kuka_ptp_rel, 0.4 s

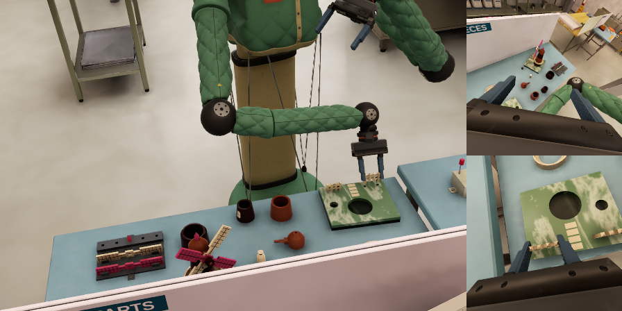R joints 61 17 -97 101 -155 88 102, 706 106 65, 56 -10 -82, -18 -98 0, 51. L joints 56 21 -31 124 -113 88 19, 682 -34 597, 35 -74 -57, -85 -50 13, 110. Torso joints 840. Base. Camera 1935 -626 1269, -77 16 -61, 27 96 -8

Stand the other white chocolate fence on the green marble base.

R: PTP_REL {A1 -0.50, A2 -0.06, A3 -0.24, A4 -0.83, A5 -0.52, A6 -0.77, A7 -0.04}
R: GRIP(48.8)
